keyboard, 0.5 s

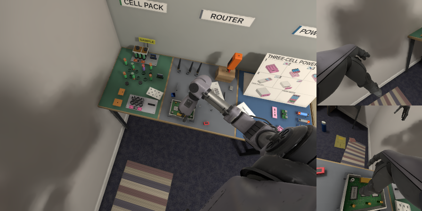R 165 840 274, 2 100 2, -59 3 -81, 48, tips 15 3 125, 24 89 126, 5 43 75, -11 40 66, -27 37 60. L -243 692 -223, 1 96 30, 92 11 -37, 96, tips 15 12 123, 26 -105 124, 5 -106 125, -16 -106 122, -40 -102 103. Base. Camera 909, 0 93 36, 100 0 0

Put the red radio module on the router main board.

R> d28 f3 s10 i1 e34 j1 x25 thumb 0 13 0 index -1 -15 0
